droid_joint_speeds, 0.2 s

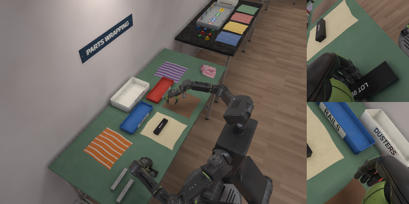R joints 64 49 -53 96 66 -71 13, 565 -230 88, 0 0 -100, 90 43 1, 49, tips 15 15 124, 21 79 126, 4 79 125, -13 79 122, -28 81 109. L joints 55 67 -55 88 112 -80 -74, 436 336 15, -1 1 -100, -3 100 1, 34, tips 16 -21 124, 21 -70 125, 4 -70 125, -13 -70 122, -28 -67 109. Torso joints 344. Base. Camera 30 890 1407, 37 -58 -73, -85 -53 -1

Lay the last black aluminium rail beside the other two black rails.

[0.00, 0.00, 0.00, 0.01, 0.00, 0.00, 0.00, 0.49, 0.000, 0.000, 0.000, 0.000, 0.000, 0.000, 0.000, 0.000, 0.000, 0.000, 0.000, 0.000, 0.000, 0.000, 0.000, 0.03, 0.03, 0.04, 0.05, 0.03, -0.03, 0.06, 0.79, 0.000, 0.000, 0.000, 0.000, 0.000, 0.000, 0.000, 0.000, 0.000, 0.000, 0.000, 0.000, 0.000, 0.000, 0.000, 0.000, 0.000, 0.000, 0.00]
